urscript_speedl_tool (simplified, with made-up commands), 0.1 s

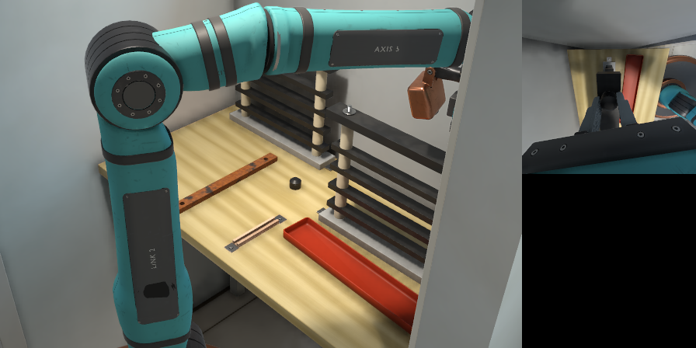R 358 644 972, 0 100 1, -57 1 -82, 27. Camera 945, 0 57 82, 100 0 0

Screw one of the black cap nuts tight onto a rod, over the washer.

speedl(in_tool([0.000, 0.000, 0.000, 0.00, 0.01, 2.05]), a=5)
rq_move(255)
